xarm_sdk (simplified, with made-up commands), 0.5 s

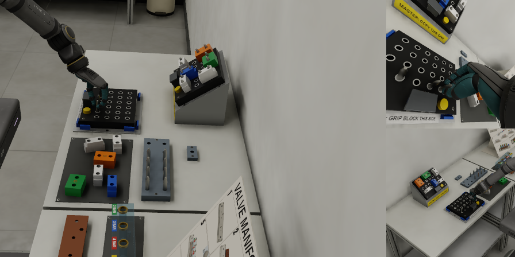R 413 141 58, 0 -1 -100, 91 -43 1, 8, tips 12 29 105, 18 51 106, 4 48 105. Base. Camera 568 -1222 880, 8 83 -55, 100 -5 8
arm.set_servo_cartesian([413.0, 141.3, 58.2, 179.5, 0.6, 64.8])
arm.set_gripper_position(79)
arm.move_thumb(12.2, 29.1, 104.7)
arm.move_index(18.2, 50.7, 105.8)
arm.move_middle(3.7, 47.7, 105.4)
base.move(0.0, 0.0, 0.0)

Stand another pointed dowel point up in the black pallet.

arm.set_servo_cartesian([452.0, 113.3, 111.9, 179.5, 0.7, 64.9])
arm.set_gripper_position(170)
arm.move_thumb(12.2, 24.5, 104.7)
arm.move_index(18.2, 53.3, 105.8)
arm.move_middle(3.7, 53.2, 105.3)
